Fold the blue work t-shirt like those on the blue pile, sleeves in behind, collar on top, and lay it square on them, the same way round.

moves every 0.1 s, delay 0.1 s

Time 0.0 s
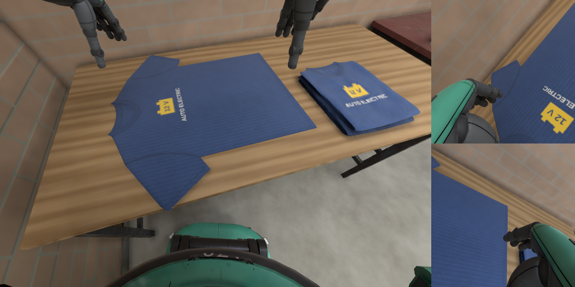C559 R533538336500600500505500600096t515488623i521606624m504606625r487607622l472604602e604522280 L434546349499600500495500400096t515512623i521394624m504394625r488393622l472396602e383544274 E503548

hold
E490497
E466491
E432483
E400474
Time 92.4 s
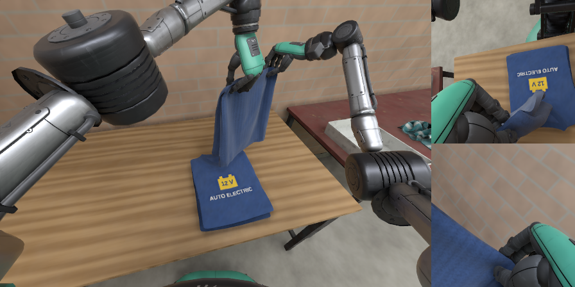C544 R544549398469588537442452566000t517544622i521561627m502557627r487549622l472550609e576563295 L507549365469588537442452566002t517467625i521449626m502450625r487452622l472452609e467513300 E500542

R490500506507507506500t504531482r500499500 L482499515507507506500
R490501505506507506500 L483500515506507506500
R490500505506508506500t504531482 L483500515506507506500
R490500505507508505500 L484499515507507506500
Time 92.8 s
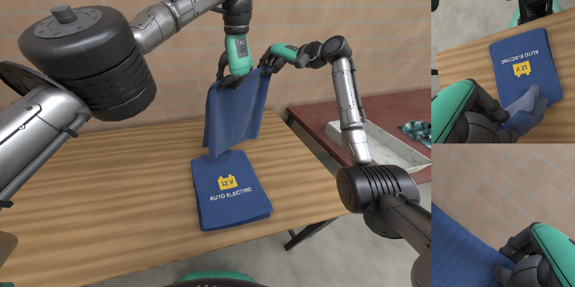C544 R540549401466581548453441566000t517544622i521561627m501557627r487548622l472550609e574570292 L500549373467581548453441566002t517467625i521449626m502450625r487452622l472452609e464513301 E500542

R489500504508507505500 L483499515507507505500
R489500504508507504500 L483500515507507504500
R489501504507507503500 L483501514507507504500
R489501504507507503500 L483501514508507503500
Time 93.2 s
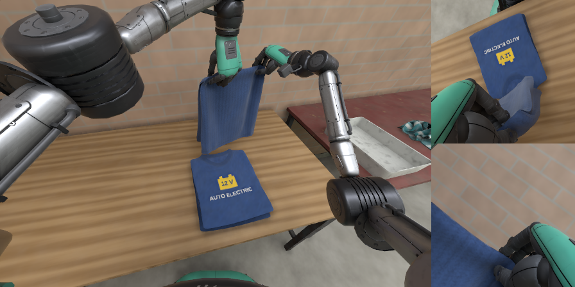C544 R535549403467573561465431563000t516545622i521561627m501557627r487548622l472550609e569576289 L493549380467573560465432564002t518467625i521449626m502451625r487452622l472452609e457513303 E500542

R489501504507507503500 L484501514508507503500
R489502504507506503500 L485501514507506503500
R490502504507506503500e492508495 L486501513506506503500
R491502504506506503500e494507495 L487501512506506503500
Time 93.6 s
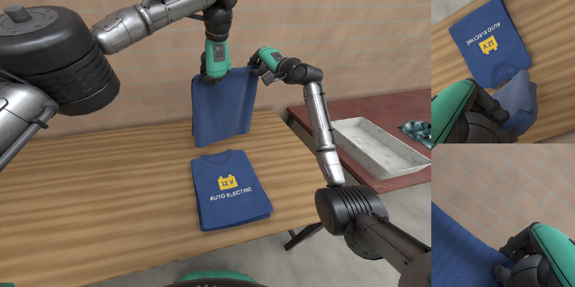C544 R531549406470565570474424559000t516545621i521561627m501557627r487548622l472550609e565580287 L486549386470564570474424559002t518467625i521450626m502451625r487452622l472452609e449513304 E500542

R490501503506506503500e491507496 L487501512506506503500
R490502503506506502500e489507496 L487502512506505502500
R491502503506505502500e489506496 L487502512505505502500
R491501502505504502500e488505497 L489501510505505502500
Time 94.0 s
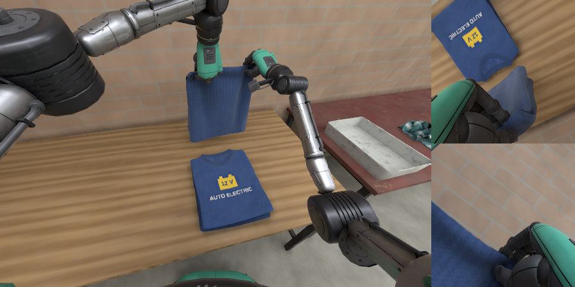C544 R527550408475557578481418554000t516545621i521562627m501557627r487548622l472550609e561583285 L480550392474557578481418554002t518467625i521450626m502451625r487452622l472452609e443514304 E500542

R492502502504504502500e488504497 L490501509505504502500
R493501502504504502500e488504497 L491501509504504502500
R494501502504504502500e489503497 L492500508504504502500
L495500504
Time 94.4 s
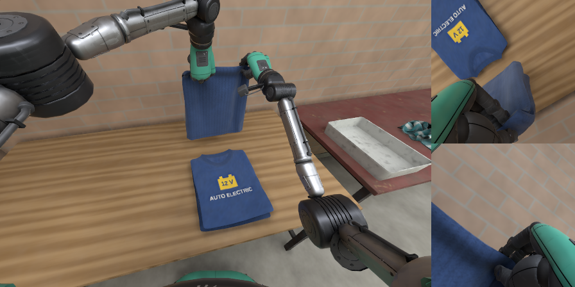C544 R524551409477552582486414550000t516545621i521562627m501557627r487548622l472550609e557584284 L477551396478552583486414550002t518467625i521450626m502451624r487452622l472452609e440514304 E500542

hold
hold
hold
R500499499
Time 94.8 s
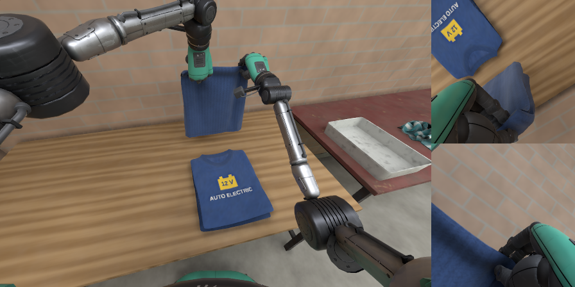C544 R523551409478550584488413549000t516545621i522562627m501557627r487548622l472550609e555585284 L475551397479550584488413548002t518467625i521450626m502451624r487452622l472452609e438514304 E500542

hold
hold
hold
hold
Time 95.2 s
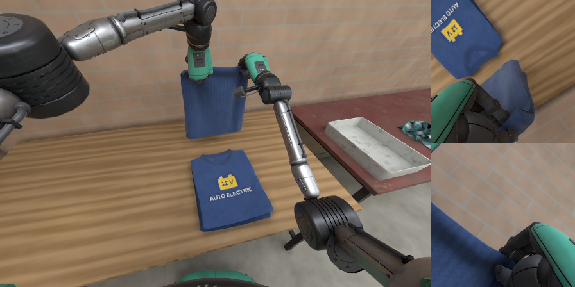C544 R523551409478550584488413549000t516545621i522562627m501557627r487548622l472550609e555585284 L475551397479550584488413548002t518467625i521450626m502451624r487452622l472452609e438514304 E500542

hold
hold
hold
hold
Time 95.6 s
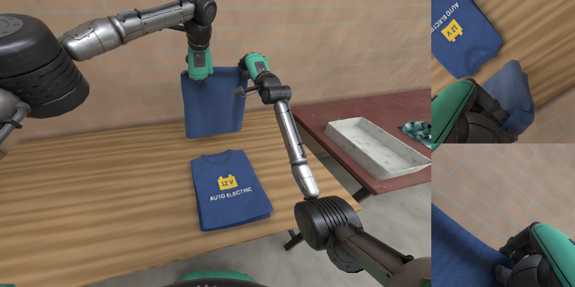C544 R523551409478550584488413549000t516545621i522562627m501557627r487548622l472550609e555585284 L475551397479550584488413548002t518467625i521450626m502451624r487452622l472452609e438514304 E500542

hold
hold
hold
hold
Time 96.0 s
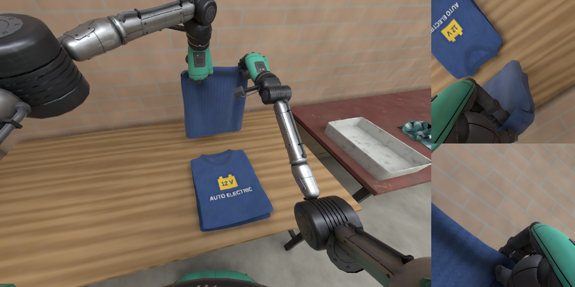C544 R523551409478550584488413549000t516545621i522562627m501557627r487548622l472550609e555585284 L475551397479550584488413548002t518467625i521450626m502451624r487452622l472452609e438514304 E500542

hold
hold
hold
R500505499 L500504499
R501510498e504503497 L500509498
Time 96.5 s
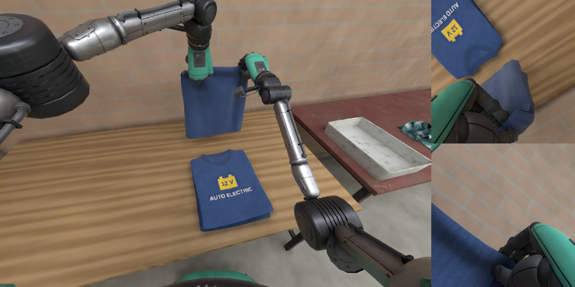C544 R523551409478550584488413548000t516545621i522562627m501557627r487548622l472550609e555585284 L476551397479550584488413548002t518467625i521450626m502451624r487452622l472452609e438515305 E500542

R501513497e507504495 L500513497499500500500
R501512497499501500500e506504495 L501513497
R501513495e504506494 L501514496
R501514494499500500500e502507492 L501514495499500499500
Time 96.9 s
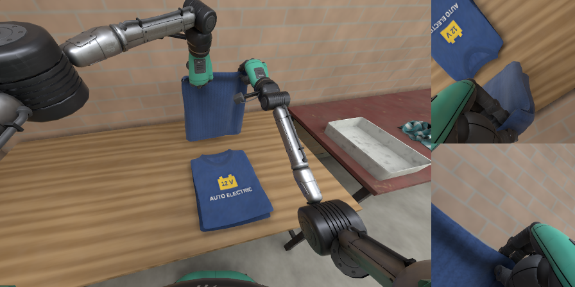C544 R523557408479551583488414549000t516545621i522562627m501557627r487548622l472550609e558587281 L476557396479551583488414549002t518467625i521450626m502451624r487452622l472452609e436517305 E500542

R502514493 L501513494
R503513493499500499500 L502513493
R503513491 L502514491499501500500
R502512490499501500500 L502513491
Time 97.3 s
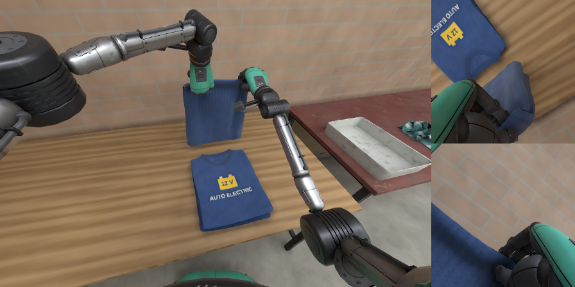C544 R524562406479552583487415550000t516545621i522562627m501557627r487548622l472550609e559589278 L476562394479552583487414550002t518467625i521450626m502451624r487452622l472452609e434519305 E500542

R503511489498501500500 L502511490499500500500
R503510487 L502510487498500500500
R504510484499500500500 L503510484
R504509481499500500500 L504510482498501499500
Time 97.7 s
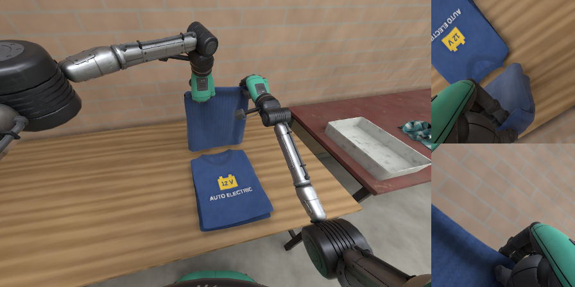C544 R525567401480554582487416552000t516545621i522562627m501557627r487548622l472550609e559593273 L477567389480553582488415552002t518467625i521450626m502451624r487452622l472452609e431521305 E500542

R505508480498501500500 L504509481
R505507479498501500500e511507483 L504507480498500499500
R504507479e517506484 L504507480
R505507479499500499500e517505483 L504506480499500500500
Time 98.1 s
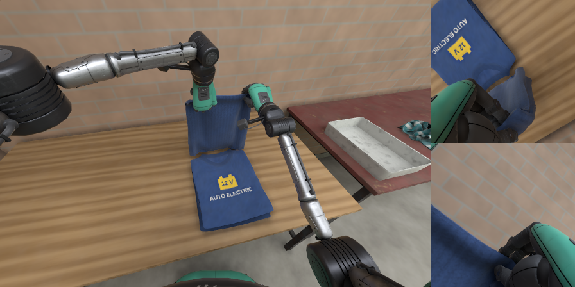C544 R527572391481556581488417554000t516545621i522562627m501557627r487548622l472550609e564597264 L479572380481556581487417554002t518467625i521450626m502451624r487452622l472452609e425522304 E500542

R505507478498500499500e511505482 L504506479498500500500
R505505478498500500500e507505481 L504505479
R505506478e505506480 L504507478498501500500
R504506478499501500500e505506479 L504507478
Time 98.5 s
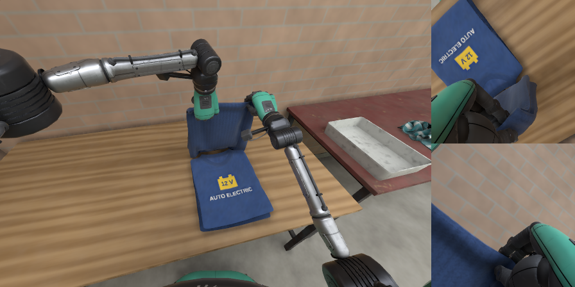C544 R529574383481557580487418556000t516545621i522562627m501557627r487548622l472550609e567599257 L481574372481557580487418556002t518467625i521449626m502451624r487452622l472452609e423522303 E500542

R505507478498501499500e505505479 L504508478498500499500
R505509478498500499500 L505509479
R505510479498500500500 L504510479498500499500
R505511479498500500500 L504511479498500500500
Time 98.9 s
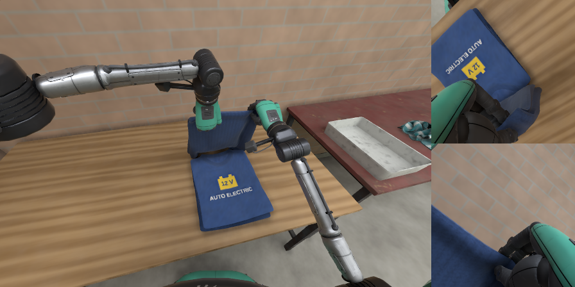C544 R531578373482559579487420558000t516545621i522562627m501557627r487548622l472550609e569601248 L483577363482559579487419558002t518467625i521449626m502451625r487452622l472452609e420523303 E500542

R504512479 L504512479498500500500
R504512480498500500500 L504513480498500500500e497501499
R505513480498500500500 L504513480498500499500
R505513480498500499500 L504513480
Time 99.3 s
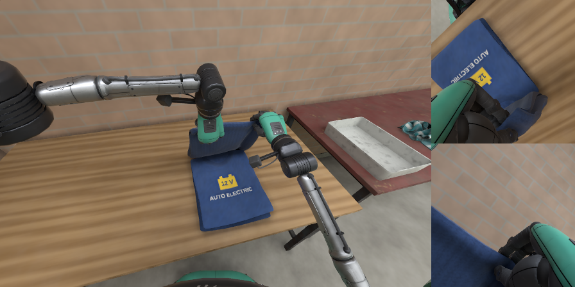C544 R533584364482562577487421560000t516545621i522561627m501557627r487548622l472550609e572602236 L485584353483562577487421560002t518467625i521449626m502451625r487452622l472452609e418525302 E500542

R504514480498500499500 L503514480498500500500
R503513481498500500500 L503514481498500500500
R504513482498500500500 L504514481498500500500
R504514482498500499500 L504513482498500499500
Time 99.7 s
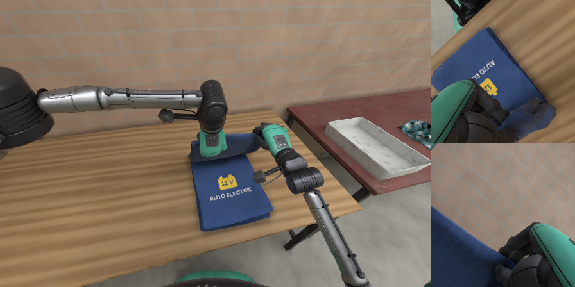C544 R534589356482563575486423562000t516545621i522561627m501557627r487548622l472550609e573602228 L487589345483563576486423562002t518467625i521449626m502451625r487452622l472452609e417527302 E500542

R504513482498500499500 L504513482498500499500
R504514483498500500500 L503514483498500500500
R503514483498500500500 L503514483497500500500
R503514484498501499500 L503514483
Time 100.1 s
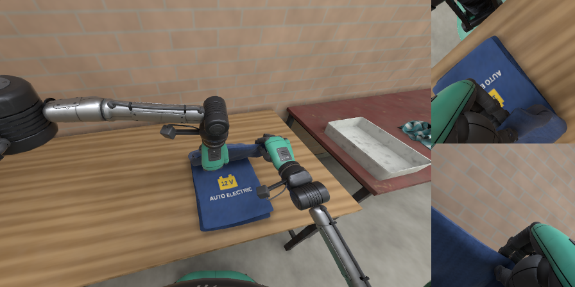C544 R536595348483566573485425564000t516545621i522561627m501557627r487548622l472550609e574600219 L488595337483565574486424564002t518467625i521449626m502451625r487452622l472452609e418530302 E500542

R503514485498501499500 L502514484498500499500
R503513485498500500500 L502514485498500499500
R503513485497500500500 L502514486498500499500
R503513486 L503513487498500500500
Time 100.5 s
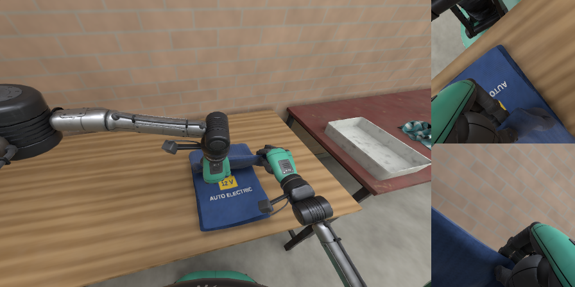C544 R538602341484568571485427567000t516545621i522561627m501557627r487548622l472550609e574597210 L490602330484568571485427567002t518467625i521449626m502451625r487452622l472452609e418535302 E500542

R503513487498500499500 L502513487498500500500
R502513488497500499500 L502513487498500499500e501505500
R502512488 L502512488498500499500e501504500
R502512489498500500500 L502512489498500500500e501506500
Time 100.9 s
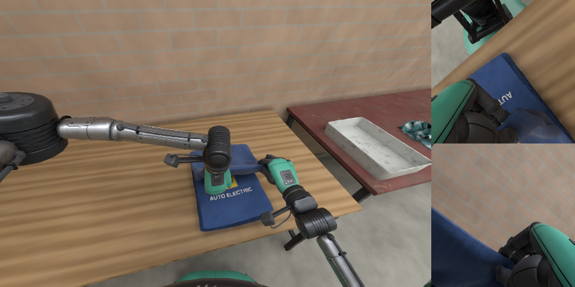C544 R538607336484571569484429569000t516545621i522561627m501557627r487548622l472550609e574595205 L490607325484570570485429568002t518467625i521449626m502451625r487452622l472452609e418537303 E500542

R502512490498500500500 L502512490498500500500e501507500
R502511491498500499500 L502511490498500499500e501505500
R502510491498500499500 L501510491498500499500
R502509491498500500500 L501509492498500500500
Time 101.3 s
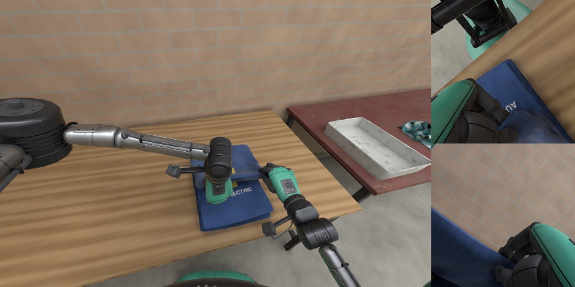C544 R539613331485573567484431571000t516545622i522561627m501557627r487548622l472550609e575593200 L492613320485572567484431571002t518467625i521449626m502451625r487452622l472452609e419539303 E500542

R501509492 L501509492498500500500
R501508494499500500500 L501508493
R501505496 L500505496
hold
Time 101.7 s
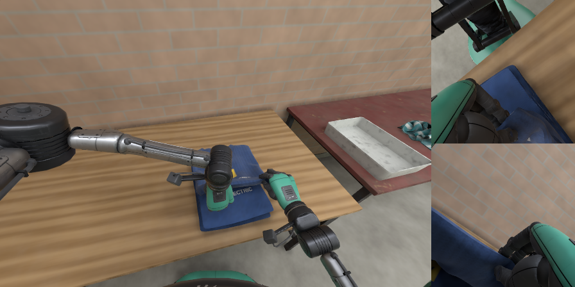C544 R540617328485574566484432572000t516545622i522561627m501557627r487548622l472550609e575592198 L492616317485574566484433572002t518467625i521449626m502451625r487452622l472452609e420541303 E500542

Rr500499499
hold
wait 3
R500502497 L500502497
R500506494499500500500 L500506493499499500500
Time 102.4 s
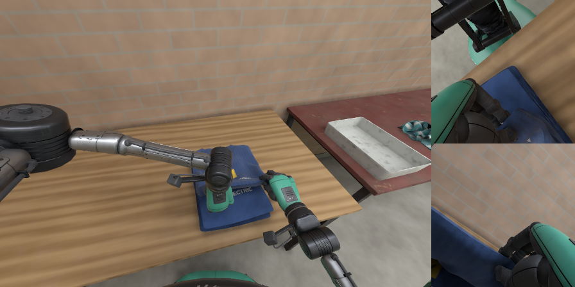C544 R540617327485574566484433572000t516545622i522561627m501557627r487548621l472550609e575591197 L492617316485574566484433572002t518467625i521449626m502451625r487452622l472452609e420542302 E500542

R500509492 L501509490
R501510491499499499500 L501511489
R501512490 L501512488499499499500
R501513489499499500500 L501513488
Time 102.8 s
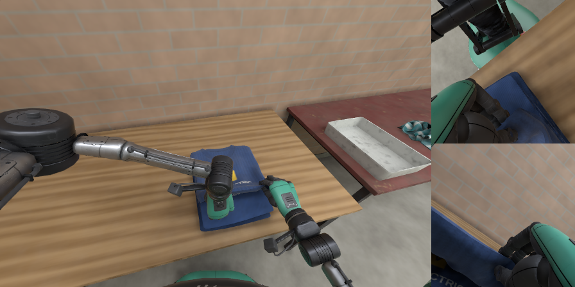C544 R540622324485575565482434573000t516545622i522561627m501557627r487548621l472550609e575589195 L492622312484575564483434573002t518467625i521449626m502451625r487452622l472452609e421545302 E500542

R500514489499499500500t504531482 L501514488499499500500
R500514490498499500500 L501514488499499500500
R501515490498499500500i498470487l500499500 L501514489498499499500
R501515491498499499500 L500515490
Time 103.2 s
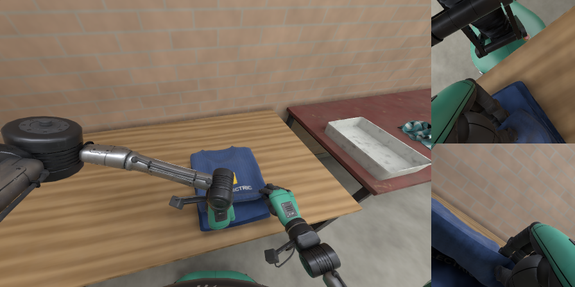C544 R540628319484576563481435574000t516545622i521561627m501557627r487548621l472549609e576587193 L493628307484576563481435574002t518467625i521449626m502451625r487452622l472452609e422549302 E500542

R501514492498499499500 L500514491498499499500
R501512492498500499500 L500513491497499499500
R501511493498500500500m503484492 L501511493
R500509495498500500500 L501509494499500500500
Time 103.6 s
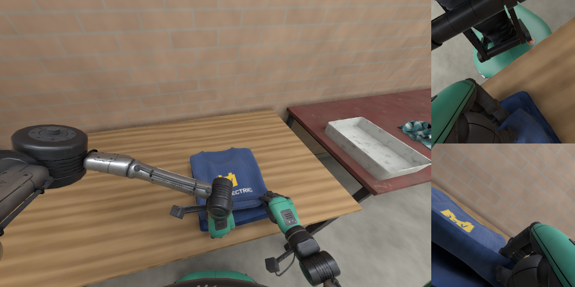C544 R541634316484578561480437575000t516545622i521561627m501557627r487548621l472549609e576587191 L493634303484578560480438576002t518467625i521449626m502451625r487452622l472452609e422552301 E500542

R500505497i498469487m504484492 L500505496499500500500
hold
hold
R500500500t504533481
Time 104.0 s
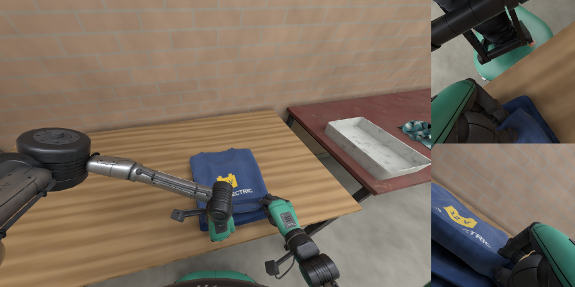C544 R541635315484579560480438576000t517544622i523560628m503557628r487548621l472549609e576586191 L493635302484579560480438576002t518467625i521449626m502451625r487452622l472452609e423553301 E500542

Rm501483491
hold
hold
Ri496469486
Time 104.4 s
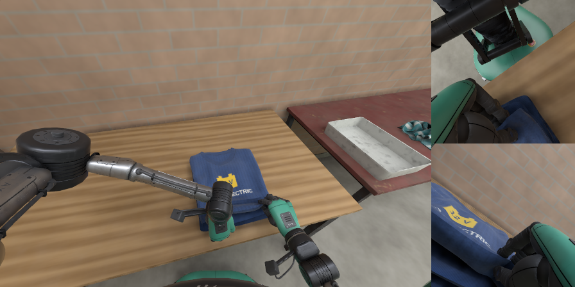C544 R541635315484579560480438576000t517544622i522560628m500555627r487547621l472549609e575586191 L493635302484579560480438576002t518467625i521449626m502451625r487452622l472452609e423553301 E500542

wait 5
R500500499498500499500t503528485i497473489m504489494r500503501l499503501 L500499499499500500500t502461481i497521490m503507496r500497500l499497501
R501499498497500499500t500504497i499493496m503503498r499513502l497514502 L501499498497500499500t499483493i500497500m502492500r499489501l497484503
R501498498497500499500t498475503i499515499m502521500r498531502l498528502 L501499498497500499500t497513499i500476500m501472501r499471501l499470502
R500498498497500500500t498465502i499522498m501524499r499529500l501533499 L500499498497500499500t496526500i499473500m501469501r500471500l501472500
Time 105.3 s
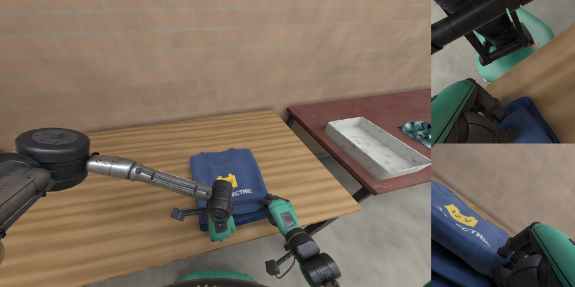C544 R541635314485581557479441578007t516540623i522562627m502562626r486561623l469562612e576586191 L493635301485581557479441578009t517464624i522441627m503440626r486440623l469436612e422553301 E500542

R500498498497500500500t499463501i498525498m502521499r501519499 L500498498497500499500t497532500i498476498m501475499r501480499l503478498
R500499498497500499500t500481499i499514498m502513498r502510498 L500498498497500499500t499518499i499485498r501490498l502488498
R501498498497500499500t500495499i499504499m501506499r501506499l501504499 L500499498497500499500t500505499i500493499m500496499r501493499
R501499498497500499500 L501499498497500500500t500499500i501498500
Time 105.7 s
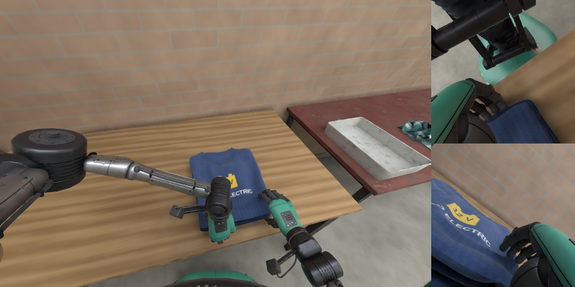C544 R541635313486583553479445581062t515507624i521585625m504584625r487583622l472586610e578585191 L493634300486583554479445580062t515492624i521416625m504415625r487418622l472414610e421553300 E500542

R501499498497500499500 L501499498497500500500
R500498497497500499500 L501499497497500499500
R500498497497500499500 L500498498497500499500
R500499498497500499500 L500498498497500499500
